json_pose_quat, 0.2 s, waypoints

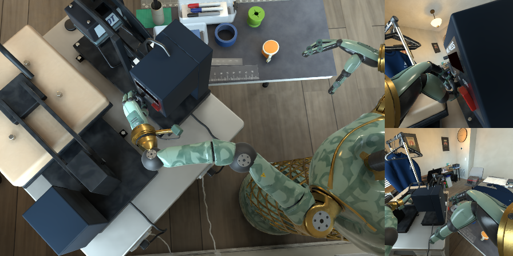R 293 -36 1349, 27 72 -64, 94 -35 0, 81, tips 13 -10 103, 18 89 104, 3 90 105. L 617 238 1153, 45 -52 -73, -86 -2 -51, 16, tips 12 -21 104, 18 -56 106, 3 -45 105. Camera 308 369 2015, 16 -19 -97, -75 -66 0
{"right": {"position": [0.293, -0.036, 1.349], "rotation": [0.240, -0.743, -0.519, -0.348], "gripper": 0.081, "thumb": [0.013, -0.010, 0.103], "index": [0.018, 0.089, 0.104], "middle": [0.003, 0.090, 0.105]}, "left": {"position": [0.617, 0.238, 1.153], "rotation": [0.004, 0.614, -0.699, 0.367], "gripper": 0.016, "thumb": [0.012, -0.021, 0.104], "index": [0.018, -0.056, 0.106], "middle": [0.003, -0.045, 0.105]}}

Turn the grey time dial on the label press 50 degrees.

{"left": {"position": [0.615, 0.238, 1.152], "rotation": [-0.137, 0.526, -0.682, 0.489], "gripper": 0.001, "thumb": [0.015, -0.036, 0.100], "index": [0.017, -0.042, 0.102], "middle": [0.003, -0.041, 0.103]}}
